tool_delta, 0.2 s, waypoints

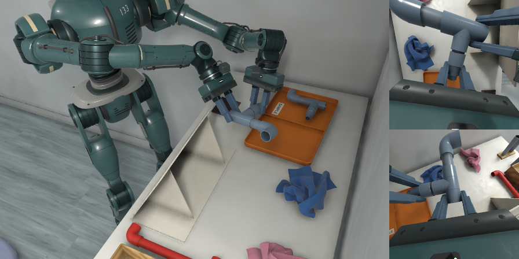R 67 686 829, 43 72 -55, -68 -14 -72, 32. L 146 694 867, -18 94 -28, -74 5 67, 24. Base. Camera 1726, -5 66 75, 100 7 0

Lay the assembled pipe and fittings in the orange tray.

R500503501499500501514 L498500499500499501476 B500500500
